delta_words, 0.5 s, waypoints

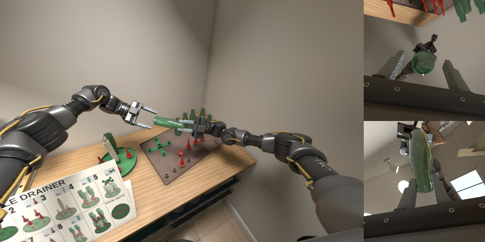R -6 412 452, -95 -26 -16, -15 85 -51, 29. L -155 414 498, 90 44 -2, 25 -47 85, 76. Base. Head -9 40. Camera 712, 0 65 76, 100 0 0

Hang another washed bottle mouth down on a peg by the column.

R right 0 tipaway 0 close 29 L right 37 down 1 near 10 tipaway 0 B500500500
